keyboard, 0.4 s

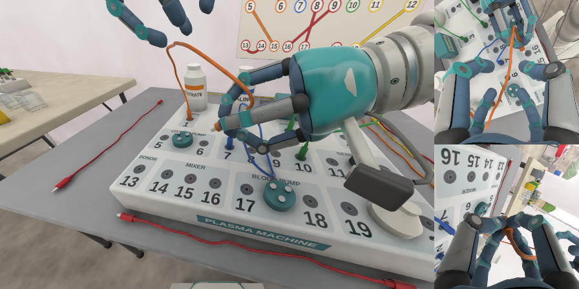R 15 98 157, -87 45 22, -30 -82 49, 6, tips 0 -9 120, 9 0 120, 0 10 121, -10 0 120. L -40 -1 206, 49 86 -12, 6 -17 -98, 45, tips 0 29 123, 30 0 123, 0 -29 123, -29 0 123. Base. Head 0 41. Camera 1054, 0 66 75, 100 0 0

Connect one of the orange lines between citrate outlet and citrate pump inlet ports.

R> a5 f2 w13 k2 e2 l5 x6 L> a55 r20 w13 x22 thumb 0 -7 -2 index -9 0 -3 middle 0 10 -3 ring 10 0 -3
